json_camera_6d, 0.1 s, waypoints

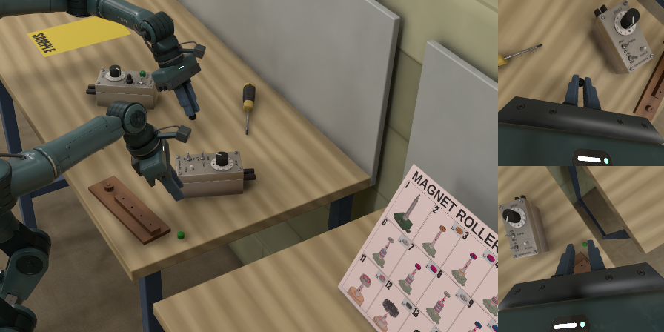R -148 48 1708, 41 68 61, 13 62 -77, 25. L -136 -135 1971, 35 87 35, -59 49 -63, 10. Base. Camera 1247, 2 -78 -63
{"right": {"position": [-0.148, 0.048, 1.708], "rotation": [0.903, -0.395, -0.168, 0.129, 0.623, -0.771], "gripper": 0.025}, "left": {"position": [-0.136, -0.135, 1.971], "rotation": [0.723, -0.015, -0.690, -0.595, 0.495, -0.634], "gripper": 0.010}, "base": [0.000, 0.000, 0.000]}

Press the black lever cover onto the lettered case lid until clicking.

{"right": {"position": [-0.148, 0.048, 1.708], "rotation": [0.902, -0.398, -0.168, 0.132, 0.624, -0.770], "gripper": 0.025}, "left": {"position": [-0.119, -0.095, 1.905], "rotation": [0.759, -0.058, -0.649, -0.530, 0.524, -0.667], "gripper": 0.000}, "base": [0.000, 0.000, 0.000]}
